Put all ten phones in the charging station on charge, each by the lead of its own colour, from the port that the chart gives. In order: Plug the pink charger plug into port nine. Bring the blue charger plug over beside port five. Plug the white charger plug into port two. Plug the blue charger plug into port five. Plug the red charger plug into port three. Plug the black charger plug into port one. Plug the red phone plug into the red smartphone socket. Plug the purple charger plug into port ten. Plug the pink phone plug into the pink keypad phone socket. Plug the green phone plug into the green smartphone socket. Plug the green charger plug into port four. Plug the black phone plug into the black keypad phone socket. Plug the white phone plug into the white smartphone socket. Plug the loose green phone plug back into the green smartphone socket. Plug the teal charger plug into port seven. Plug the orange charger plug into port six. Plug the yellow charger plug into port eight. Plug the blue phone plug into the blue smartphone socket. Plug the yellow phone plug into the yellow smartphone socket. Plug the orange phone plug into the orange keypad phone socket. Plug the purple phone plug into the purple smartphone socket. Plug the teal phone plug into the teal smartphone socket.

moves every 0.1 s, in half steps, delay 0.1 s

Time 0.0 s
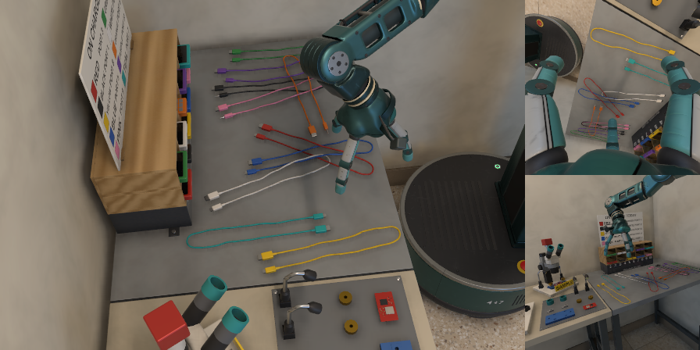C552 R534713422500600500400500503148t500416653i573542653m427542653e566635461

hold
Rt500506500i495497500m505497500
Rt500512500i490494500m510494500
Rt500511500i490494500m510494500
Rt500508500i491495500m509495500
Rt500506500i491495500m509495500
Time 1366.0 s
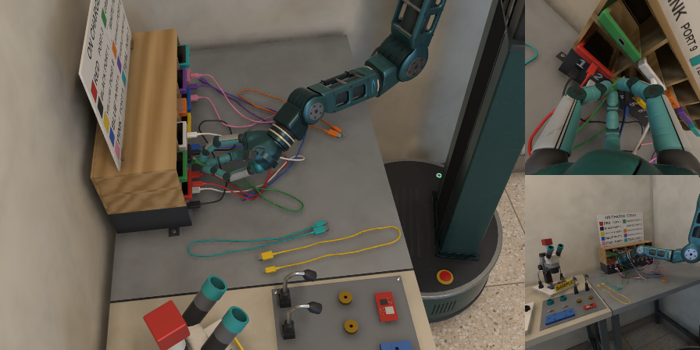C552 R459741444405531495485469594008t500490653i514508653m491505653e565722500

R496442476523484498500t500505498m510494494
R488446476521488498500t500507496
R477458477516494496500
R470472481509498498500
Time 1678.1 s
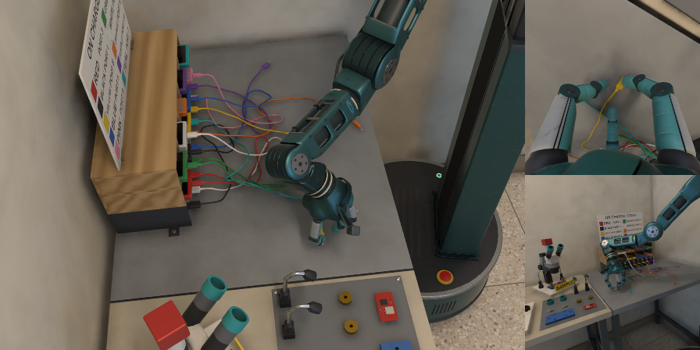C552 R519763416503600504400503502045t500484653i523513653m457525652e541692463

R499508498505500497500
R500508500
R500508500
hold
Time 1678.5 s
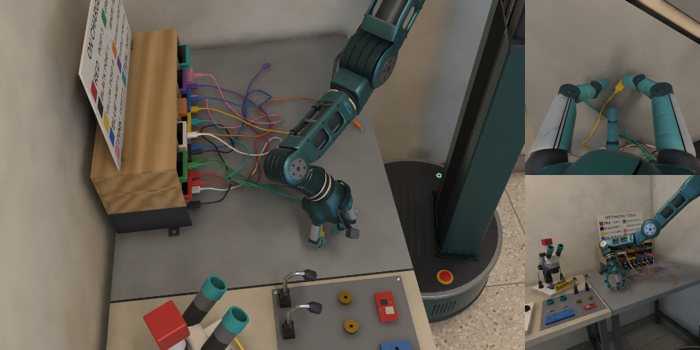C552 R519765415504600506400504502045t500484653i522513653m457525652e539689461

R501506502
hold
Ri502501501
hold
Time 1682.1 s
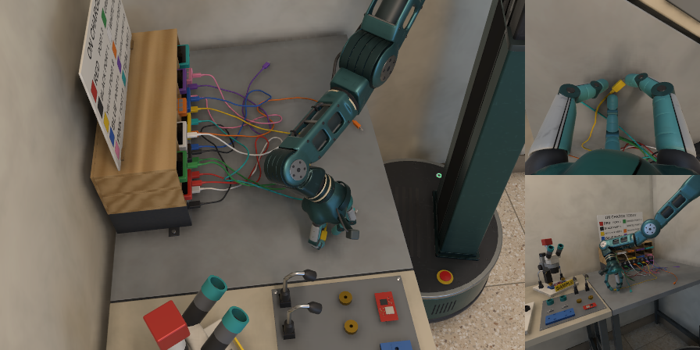C552 R519765415504600506400504502027t500484653i527515655m484509653e539689461

Rm502499499
hold
hold
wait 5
R500504500495500503500
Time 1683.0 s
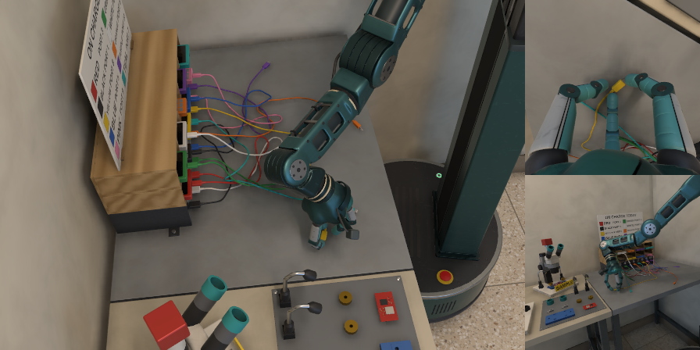C552 R519765415504600506400503502026t500484653i527515655m486508652e539689461

R501506502488500507500
hold
hold
Ri504502501
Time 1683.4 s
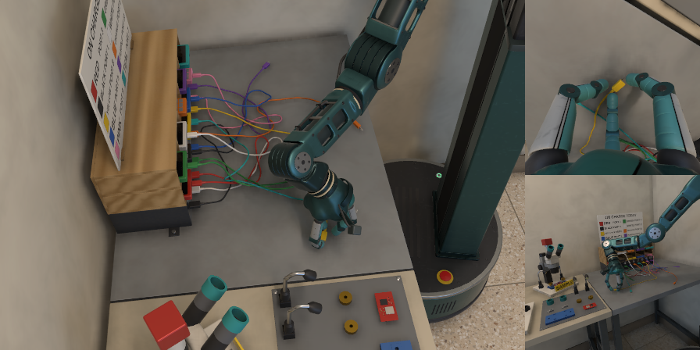C552 R519766416501600500400501502027t500484653i528516655m486508652e542695465

hold
hold
R500504500i505503502
hold
hold
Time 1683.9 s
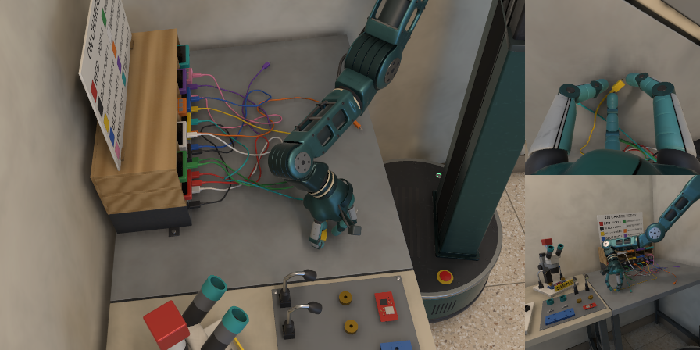C552 R519766415501600500400501502026t500484653i528516655m486508652e542695465

hold
R500494500
R500484500500504500500i505503501
R500470500500516500500
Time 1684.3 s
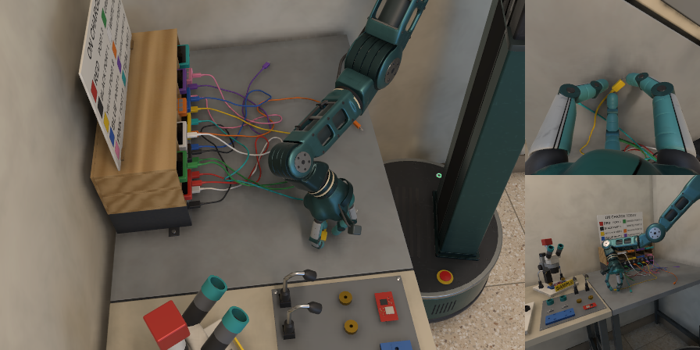C552 R519764415501600500400501503029t500484653i532518657m486508652e543695466

R500464500500528500500
R500474500500520500500
R502492501500508500500
R500500500
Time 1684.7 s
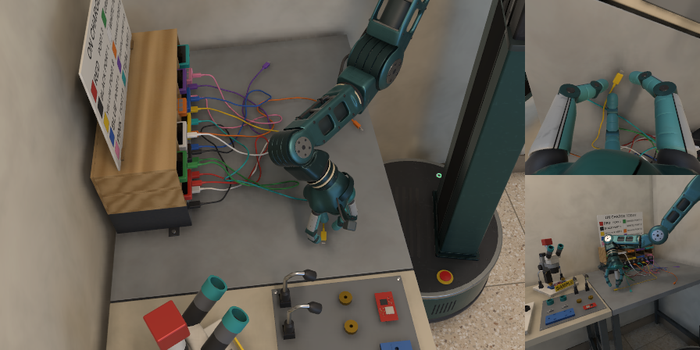C552 R519759416501600500401500516030t500484653i533519657m486508652e544698469

hold
Ri498499499m496502500
Ri493496498
Ri493496498m496502499
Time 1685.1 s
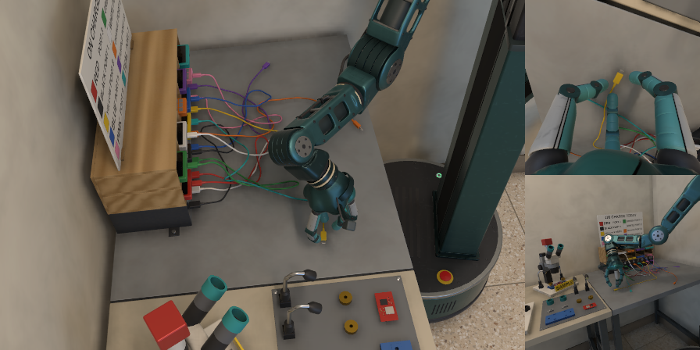C552 R519759415500600500401500517030t500484653i530517656m484509652e544698469

Ri493496498m496502500
Ri495497498m495503500
Rm495503501
Ri498499499
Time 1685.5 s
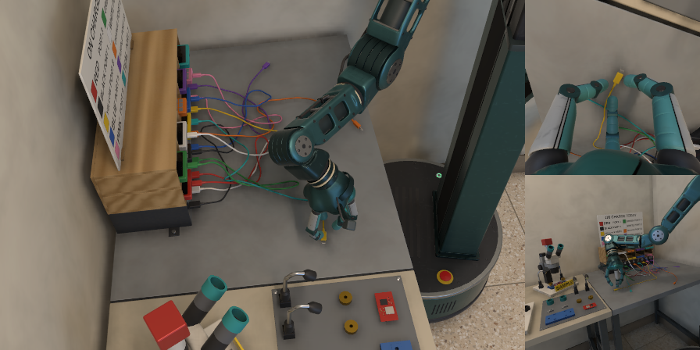C552 R519759415500600500401500517028t500484653i523514654m479512652e544698469

hold
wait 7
Rm496502500
hold
hold
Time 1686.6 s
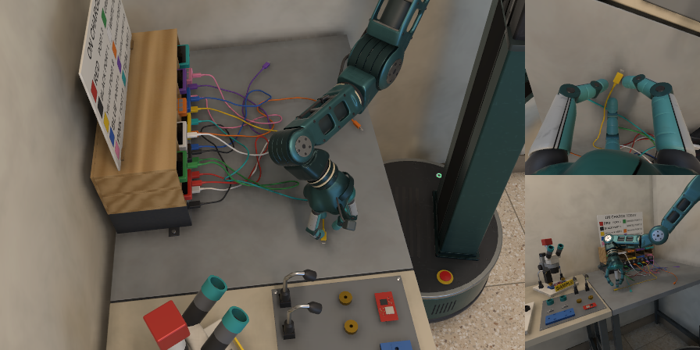C552 R519759415500600500401500517031t500484653i522513653m474515653e544698469

hold
hold
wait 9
R504502499502486499500
R506506500502472499500
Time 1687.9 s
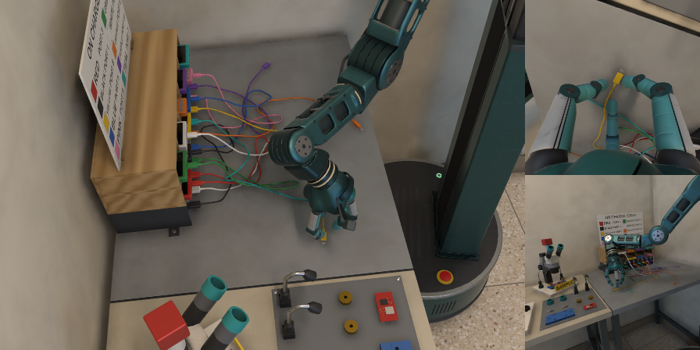C552 R519759415501600501401500516032t500484653i522513653m473515653e544697468

R502514501502466499500
R497520503505468497500
R496518501502476499500
R498516501500484500500
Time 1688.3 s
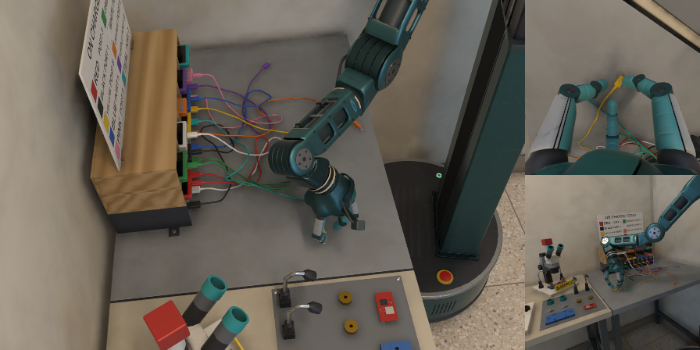C552 R520762416502600503400502492032t500484653i522513653m473515653e541692463

R499512502500488500500
R499508502
R500508500500498500500
hold
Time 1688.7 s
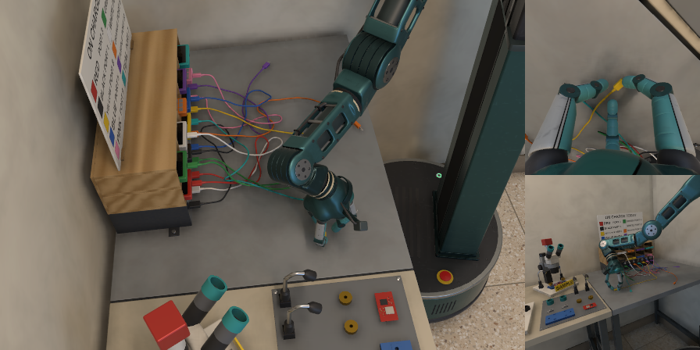C552 R519765416502600503401502485032t500484653i522513653m473515653e540691462

R499504502
R499504502
hold
Ri502501500
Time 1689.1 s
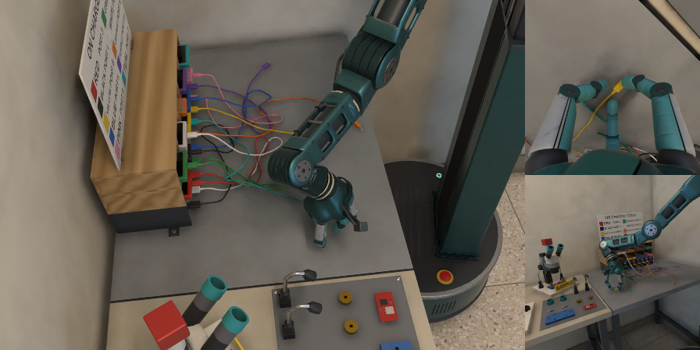C552 R519765416501600503401502485031t500484653i521512652m473515653e540690461

hold
Ri503502501
hold
Ri501501502
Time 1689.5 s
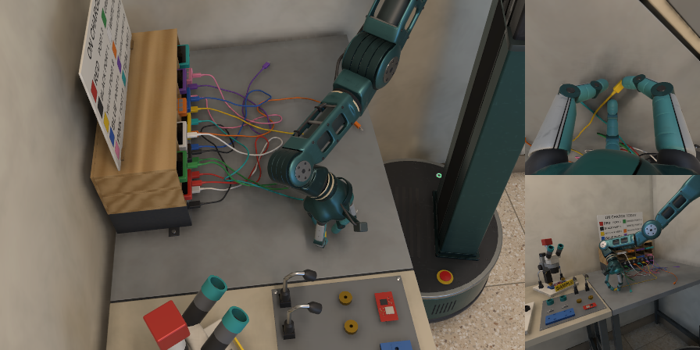C552 R519765416501600503401502485032t500484653i523513652m473515653e540691461

Ri500500502
Ri498499501
Ri497498500
Ri496498499
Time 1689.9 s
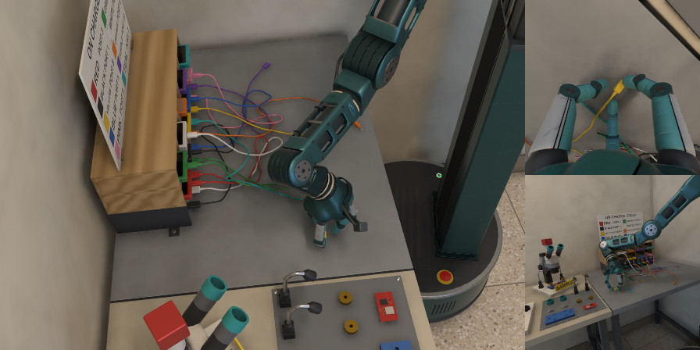C552 R519765416501600503401502485032t500484653i523513653m473515653e540691461

Ri498499499m504498501
Ri498499498
Ri500500499
Ri502501499m504498501
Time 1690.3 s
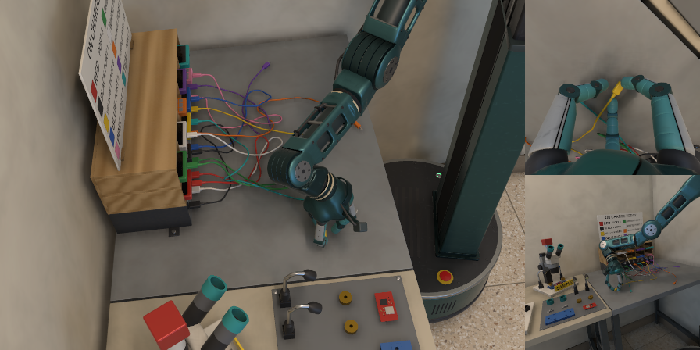C552 R519766416501600503401502485028t500484653i520512652m476514654e540691461

Ri504502500m504498501
Ri504502501m504497500
Ri501501501m506497499
Ri499499501m506496499
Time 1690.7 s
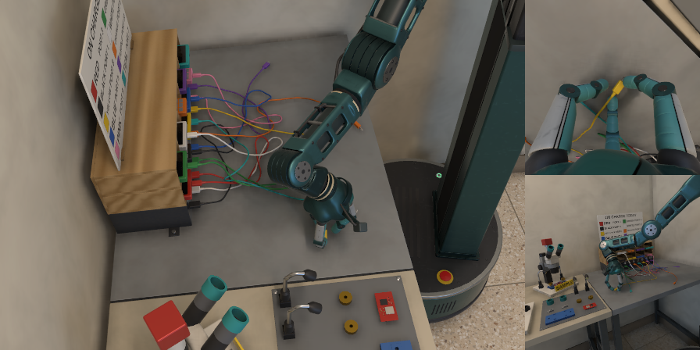C552 R519766416501600503401502485027t500484653i524514652m481511654e540690461

Rm506496498
Ri498499500m505497499
Ri497499500m503498499
Ri499499500
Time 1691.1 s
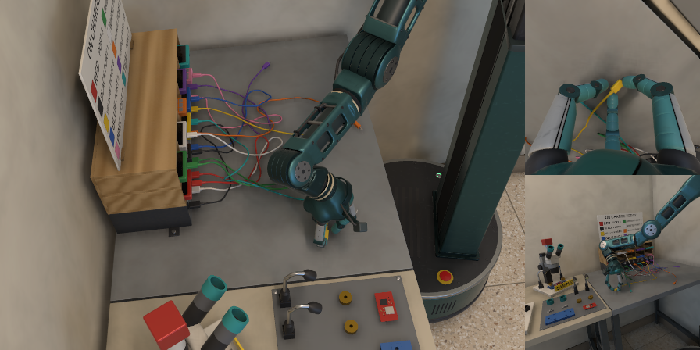C552 R519766416501600503401502485021t500484653i522513653m487508653e540690461

hold
Rm502499499
Ri501500499
Rm503498498
